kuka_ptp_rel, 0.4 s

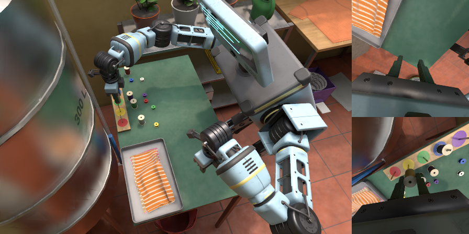R joints 133 20 -90 59 -84 98 -126, 650 -163 122, -1 0 -100, -24 -97 1, 29. L joints 140 63 -80 129 112 -104 0, 380 272 164, 0 0 -100, -93 -36 0, 40. Torso joints 299. Base. Camera 588 579 983, -15 -54 -82, -96 27 0

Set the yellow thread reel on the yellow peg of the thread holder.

R: PTP_REL {A1 -0.14, A2 -1.08, A3 -0.04, A4 -1.31, A5 -0.12, A6 -0.10, A7 -0.25}
R: GRIP(26.1)
L: PTP_REL {A1 -0.03, A2 0.07, A3 -0.01, A4 -0.02, A5 -0.03, A6 0.01, A7 -0.09}
